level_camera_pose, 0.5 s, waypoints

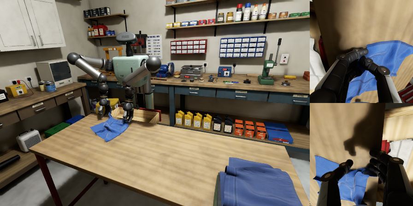R -466 589 1258, -7 98 -17, 40 19 90, 41, tips 0 -30 145, 23 29 147, 0 29 146, -23 29 147. L -253 595 1132, -15 94 -31, -39 -34 -85, 0, tips 0 4 145, 23 7 143, 0 -12 150, -23 5 143. Base. Camera 1463, -2 37 93, 100 5 0
R383647565493598483540519590041t500500500i500500500m500500500r500500500 L437649533485594469461466415000t500500500i500500500m500500500r500500500 B500500500

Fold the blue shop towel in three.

R381636563494599486543515589030t500506500i500493500m500494500r500493500 Lt500486493i500500501m500518493
